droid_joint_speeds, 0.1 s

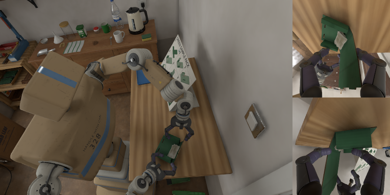R joints 55 42 -70 119 -37 -27 -9, 415 -53 51, 43 68 -59, -82 57 6, 48, tips 0 -32 131, 0 33 132. L joints 119 -4 -137 65 -29 55 5, 460 32 127, -14 -30 -94, 99 3 -15, 68, tips 0 43 143, 0 -41 143. Torso joints 480. Base. Camera 481 -304 922, -21 58 -79, 98 14 -16

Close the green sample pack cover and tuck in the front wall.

[-0.04, 0.00, -0.01, -0.03, 0.05, 0.01, -0.06, 0.59, 0.000, 0.000, 0.000, 0.000, 0.000, 0.000, 0.05, 0.21, 0.31, 0.47, -0.40, -0.42, -0.63, 0.49, 0.000, -0.013, -0.008, 0.000, 0.000, 0.000, 0.013, 0.000, 0.000, 0.00]
